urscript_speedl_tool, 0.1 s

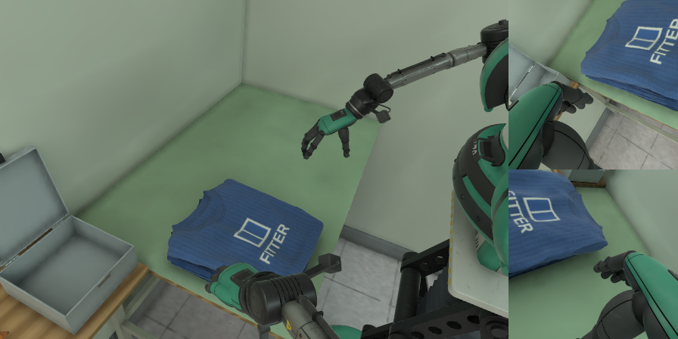R 250 578 795, 2 100 -3, -99 2 -10, 96, tips 16 -12 123, 21 106 124, 4 106 126, -13 107 121, -28 103 103. L 28 581 324, 4 100 0, 54 -2 -84, 96, tips 15 12 123, 21 -105 125, 4 -106 125, -12 -107 122, -28 -105 102. Base. Camera 792, 5 63 77, 100 -8 0

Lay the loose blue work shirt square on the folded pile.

speedl(in_tool([-0.088, -0.041, 0.029, -0.10, -0.09, -0.42]), a=5) # right
rq_move(0) # right
set_thumb([0.000, 0.000, 0.000]) # right
set_index([0.000, 0.000, 0.000]) # right
set_middle([0.000, 0.000, 0.000]) # right
set_ring([0.000, 0.000, 0.000]) # right
set_little([0.000, 0.000, 0.000]) # right
speedl(in_tool([-0.093, 0.037, 0.028, 0.01, -0.05, 0.32]), a=5) # left
rq_move(0) # left
set_thumb([0.000, 0.000, 0.000]) # left
set_index([0.000, 0.000, 0.000]) # left
set_middle([0.000, 0.000, 0.000]) # left
set_ring([0.000, 0.000, 0.000]) # left
set_little([0.000, 0.000, 0.000]) # left
set_base([0.000, 0.000, 0.00])
